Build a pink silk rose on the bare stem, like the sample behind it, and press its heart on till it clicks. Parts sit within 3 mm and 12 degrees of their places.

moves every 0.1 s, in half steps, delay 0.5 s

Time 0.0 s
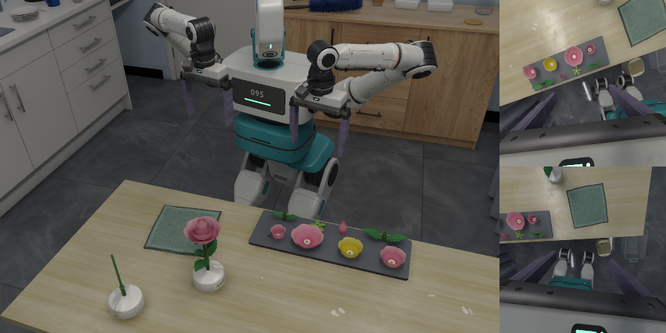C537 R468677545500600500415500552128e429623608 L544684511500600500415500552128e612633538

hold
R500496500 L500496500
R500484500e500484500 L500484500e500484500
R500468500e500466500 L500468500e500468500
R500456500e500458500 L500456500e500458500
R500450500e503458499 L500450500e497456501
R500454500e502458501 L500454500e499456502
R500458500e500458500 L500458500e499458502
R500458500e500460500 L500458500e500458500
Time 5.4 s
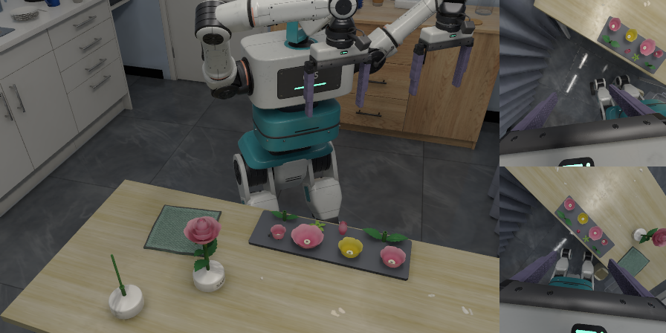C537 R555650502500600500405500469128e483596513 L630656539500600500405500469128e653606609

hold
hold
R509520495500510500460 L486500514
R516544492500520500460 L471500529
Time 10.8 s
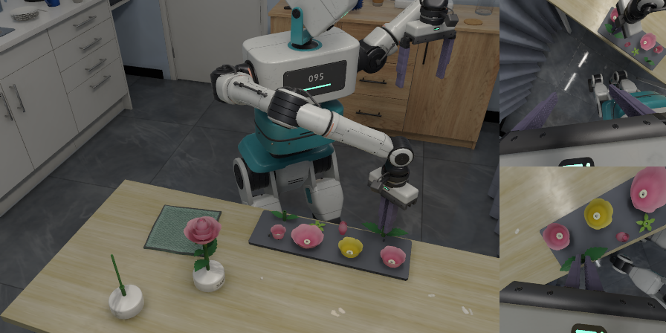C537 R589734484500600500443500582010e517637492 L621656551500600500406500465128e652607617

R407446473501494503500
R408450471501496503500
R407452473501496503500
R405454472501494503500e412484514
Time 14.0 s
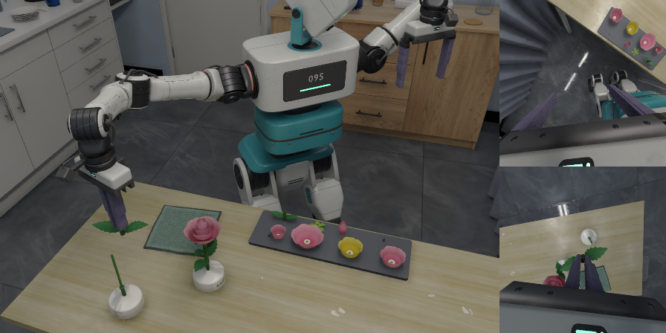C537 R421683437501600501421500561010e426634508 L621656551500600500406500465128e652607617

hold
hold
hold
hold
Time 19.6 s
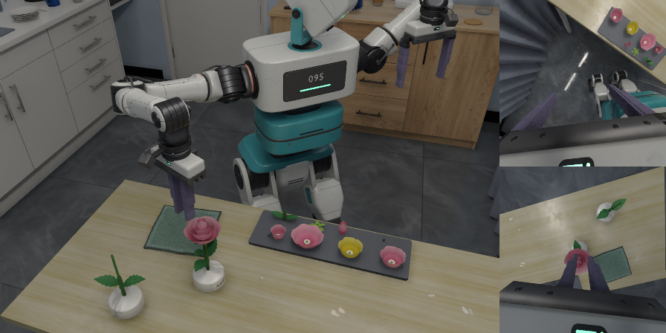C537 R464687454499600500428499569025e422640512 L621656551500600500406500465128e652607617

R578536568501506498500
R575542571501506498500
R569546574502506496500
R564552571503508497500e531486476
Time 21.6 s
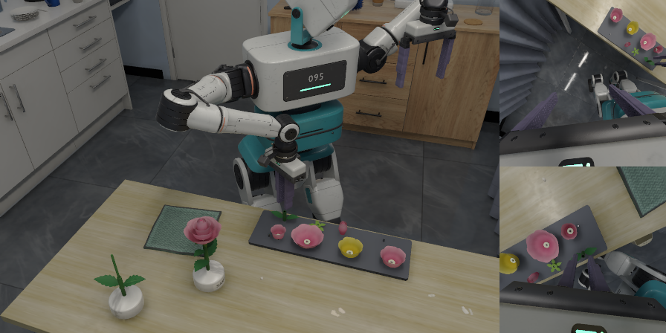C537 R522734510500600501443499582025e456638487 L621656551500600500406500465128e652607617

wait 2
R498520499497500501500
R498540499
R500544500
R500536500
R500520500
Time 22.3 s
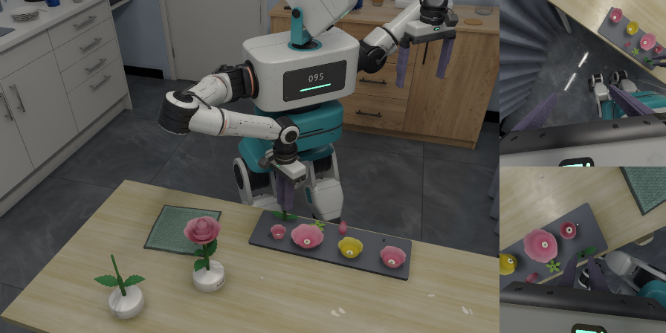C537 R522735511500600501443499582025e456638487 L621656551500600500406500465128e652607617

hold
hold
R500500500498500499483
hold
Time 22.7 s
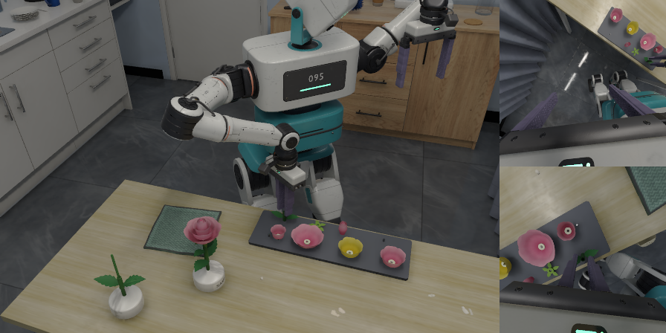C537 R522743511499600500443500582025e459643485 L621656551500600500406500465128e652607617

hold
hold
hold
hold
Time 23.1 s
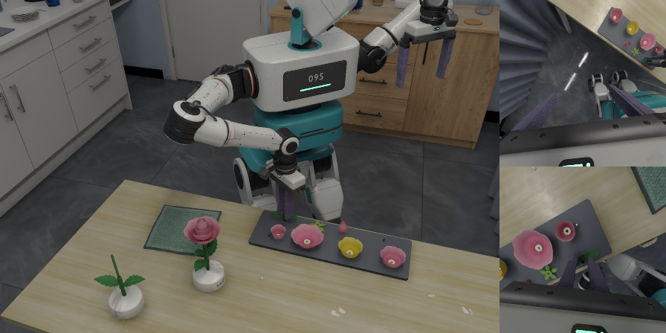C537 R522744511500600500443500582025e459644485 L621656551500600500406500465128e652607617

R500478500502500501500
R498456499e487468510
R497432497502498501500e478456517
R495414491500496500500e466452525
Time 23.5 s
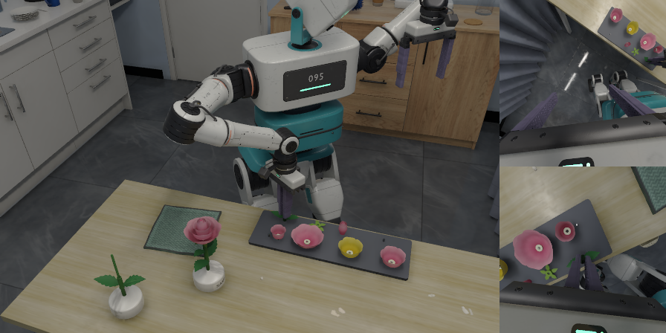C537 R522744511500600499443501582010e460644485 L621656551500600500406500465128e652607617

R490404483500494500500e452452532
R483400474502494501500
R475402460502494501500
R468408450500494500500
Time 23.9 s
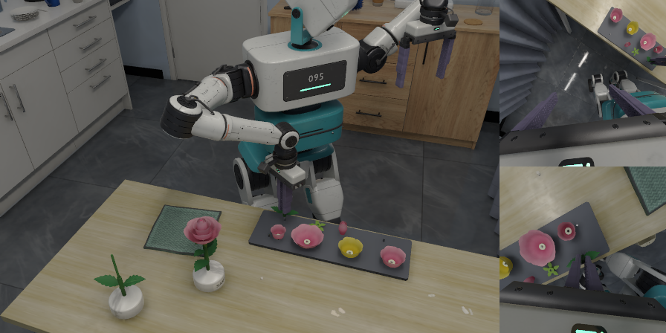C537 R521733510500600500442500582010e457638487 L621656551500600500406500465128e652606617

R461416443499494502500
R455424436499494502500
R448434431501494503500e459502531
R443442427499494502500e465504529
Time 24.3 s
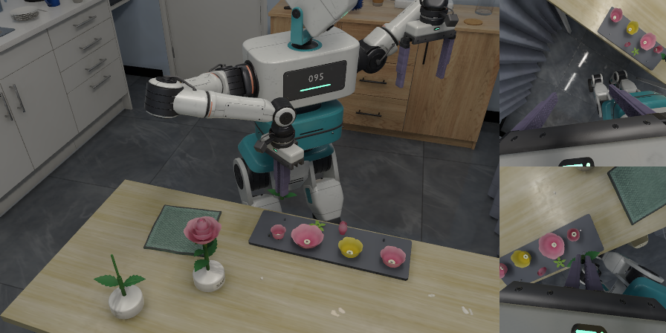C537 R518714504500600500439500579010e445630495 L621656551500600500406500465128e652607617

R438450425499494502500e469512522
R431458425499494502500e470516520
R427466425499496502500e475514518
R422472427499496502500e478514517
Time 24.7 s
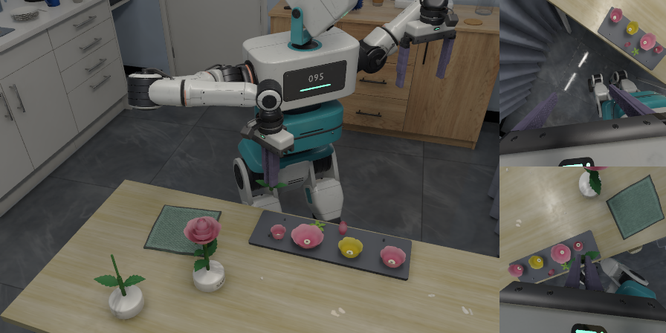C537 R508697491500600501435500576010e434630503 L621656551500600500406500465128e652607617

R417478427499494502500e481514514
R414484430499494502500
R410490433498494504500
R409494437497494503500
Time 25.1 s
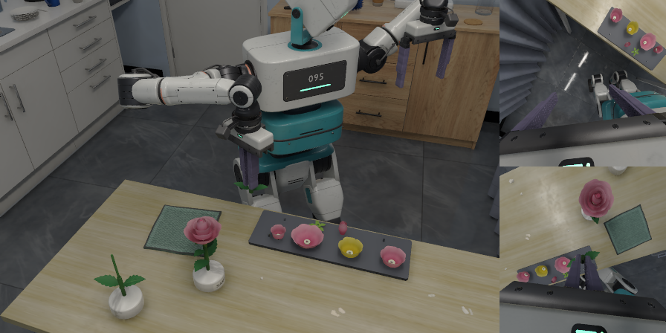C537 R493687475501600501432500574010e427633508 L621656551500600500406500465128e652607617

R405498442497494501500
R402500445499496502500
R400504449498496504500e496502505
R399508452498494504500e498498504
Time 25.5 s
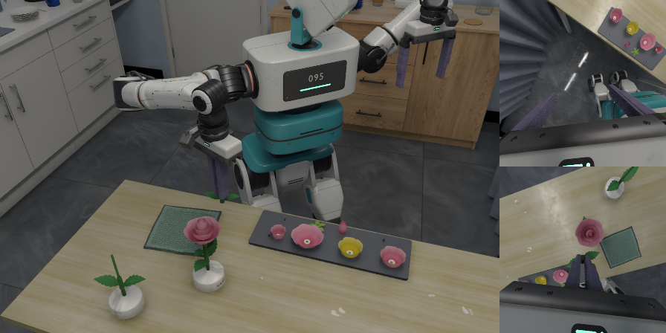C537 R475683460501600501429499570010e424637510 L621656551500600500406500465128e652607617

R397508456497494503500
R395512460498494504500
R397514467499494502500
R404514472499496502500
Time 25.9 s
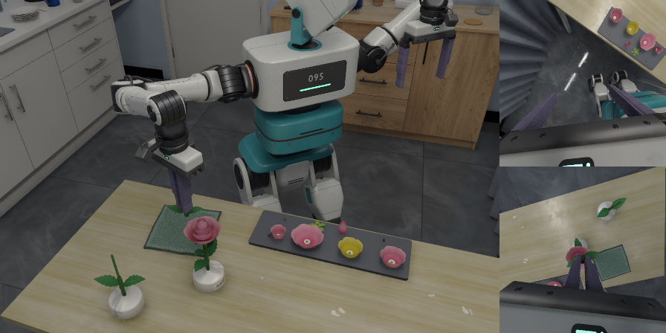C537 R454683449501600501426500567010e422639512 L621656551500600500406500465128e652607617

R423512477498496504500
R446508484
R463506489
R473504493
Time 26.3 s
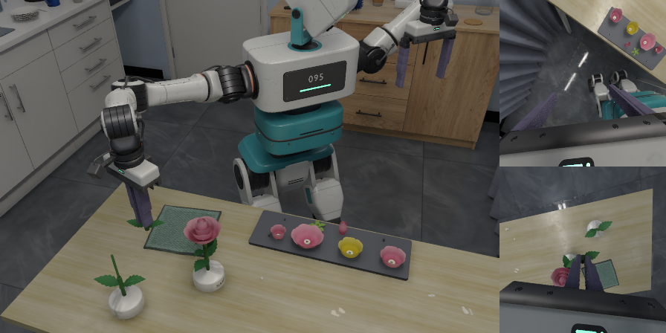C537 R432685441501600501423500563010e422640511 L621656551500600500406500465128e652607617

R476504495499498502500
R480504496
R488504497499500502500
hold
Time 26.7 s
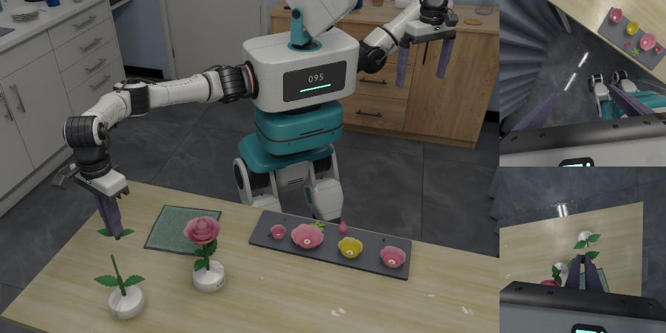C537 R419687437501600501421500562010e424639509 L621656551500600500406500465128e652607617

hold
hold
hold
hold
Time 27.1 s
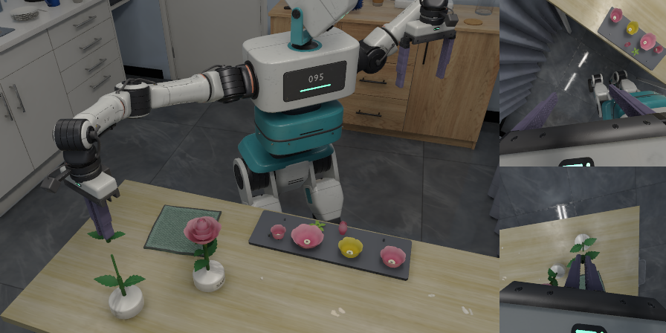C537 R415687437500600500421500561010e425639508 L621656551500600500406500465128e652607617

hold
R500522500
R499546497
R498548499501498498500
R500538500
R500530500
R500522500
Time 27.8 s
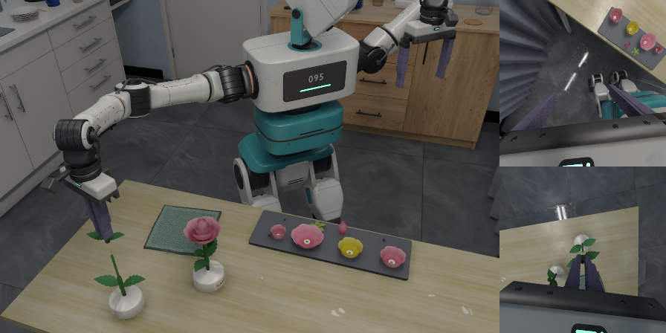C537 R415689437499600500421499561010e424640509 L621656551500600500406500465128e652607617

R502512501
hold
R500500500
hold
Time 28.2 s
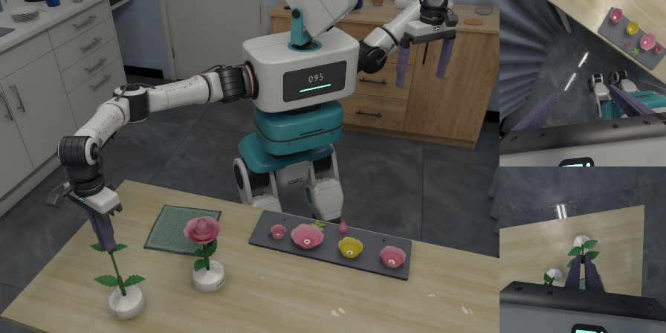C537 R414698436500600501421500561010e423644510 L621656551500600500406500465128e652607617

R500504500
R500526500
R500552500
R498568499e493514508
R500570500e494512504
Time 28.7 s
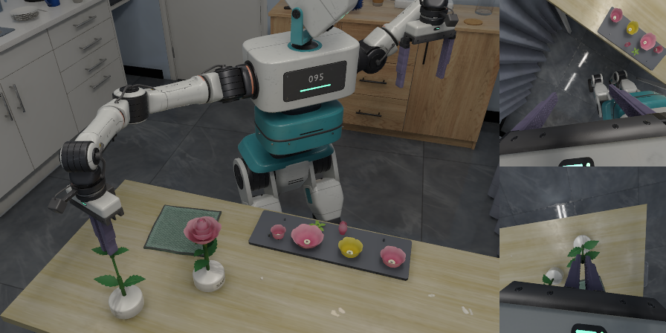C537 R414700436500600500420500561010e422644510 L621656551500600500406500465128e652607617

R500556500
R500536500
R500516500
hold
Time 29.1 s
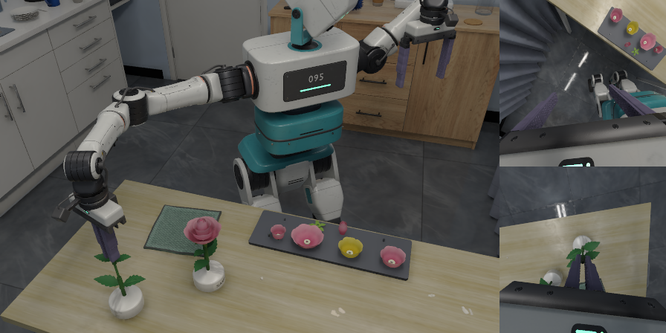C537 R414710436500600501421500561010e421647511 L621656551500600500406500465128e652607617

hold
hold
hold
R500500500500500500512
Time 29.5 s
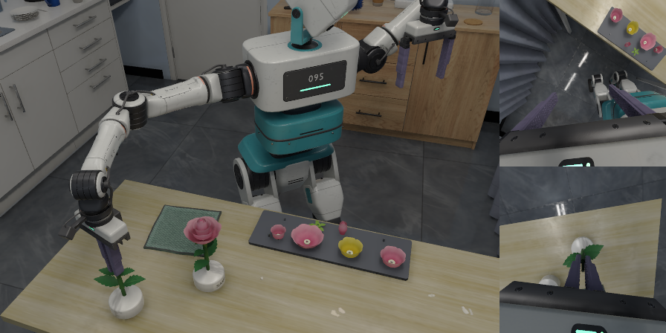C537 R414718436500600501421500561010e421649511 L621656551500600500406500465128e652607617

hold
hold
hold
hold
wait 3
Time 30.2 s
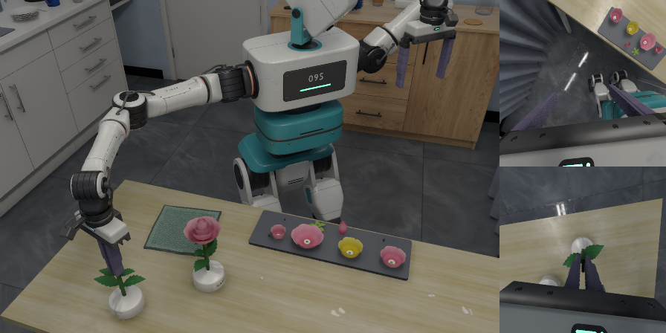C537 R414718436500600500421500561011e421649511 L621656551500600500406500465128e652607617

R500470500
R500438500
R503414499
R508402501
R531406508
R558418517
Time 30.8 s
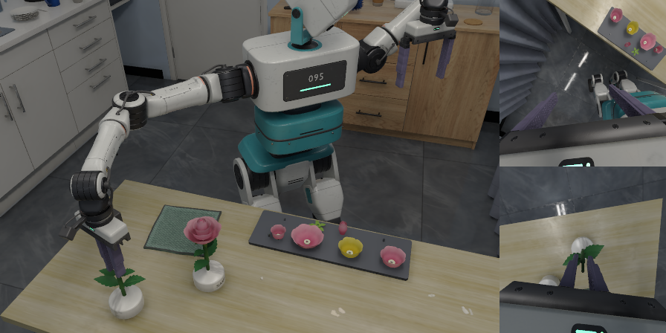C537 R414718437500600501421500561022e421648511 L621656551500600500406500465128e652607617

R581440524
R594460529500500500540e493488512
R601478533
R604488536
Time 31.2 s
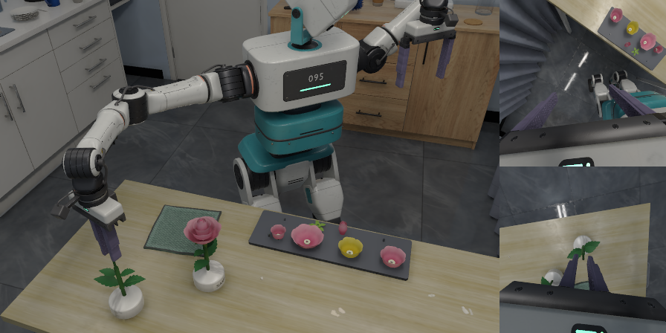C537 R416698437500600500421500561022e422643511 L621656551500600500406500465128e652607617

R606498537
R605506538
R605512540
R604516542e510488491
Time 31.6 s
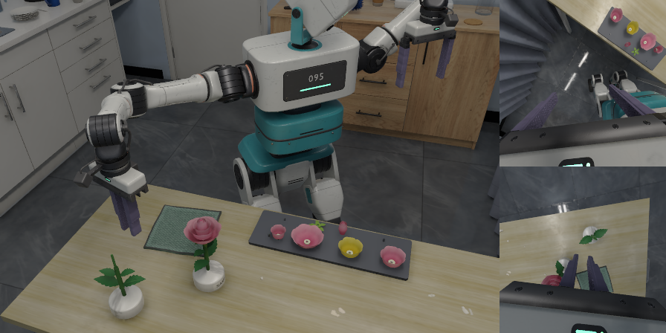C537 R434686442500600499420500561022e420641513 L621656551500600500406500465128e652606617

R603520544
R603524544502502496500
R600530545
R597534548
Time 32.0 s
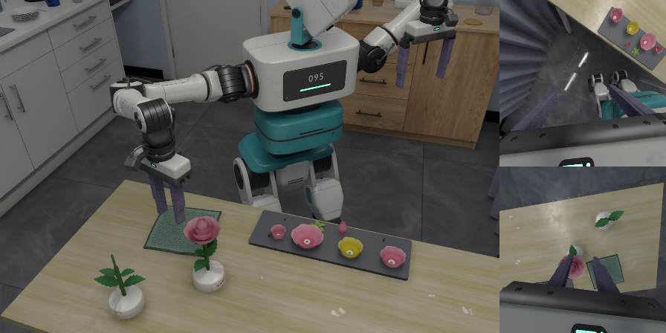C537 R460686451499600499420500561062e421641512 L621656551500600500406500465128e652606617

R596538550e532482474
R594540549
R590542550
R587548551
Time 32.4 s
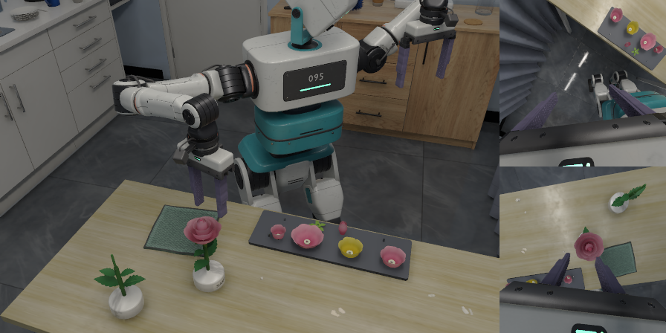C537 R479690459499600499421500561062e425638508 L621656551500600500406500465128e652606617

R587552551
R586554550e563490461
R581558550e572490462
R578562551501500498500
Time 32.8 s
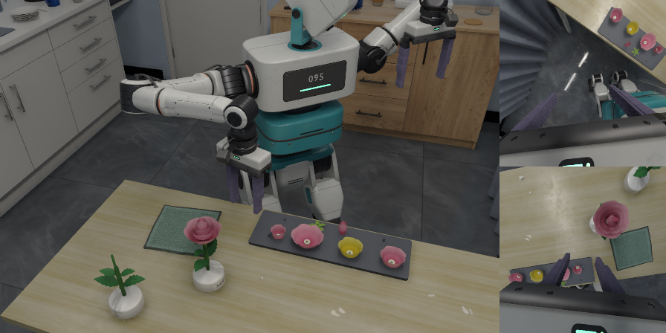C537 R499698470499600500421500561062e433634502 L621656551500600500406500465128e652607617

R575566550
R573570549
R567572547
R558568543
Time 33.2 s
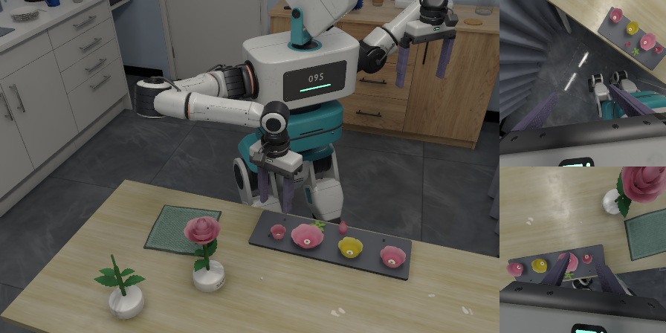C537 R518709481500600500421500561062e447632493 L621656551500600500406500465128e652606617

R545554533e558518485
R531540524e544512492
R520528515
R513520510
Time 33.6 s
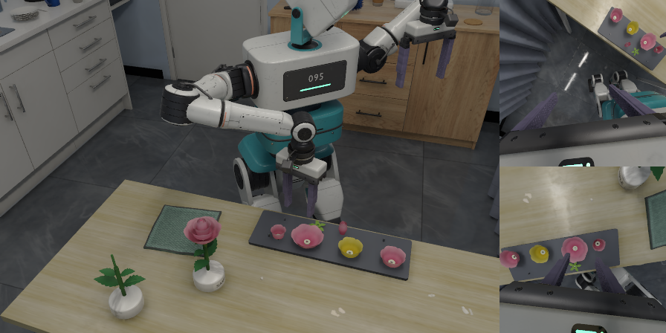C537 R534724492499600500421500561062e465635485 L621656551500600500406500465128e652606617

R510516508
R510514508
R507510505
R502504501
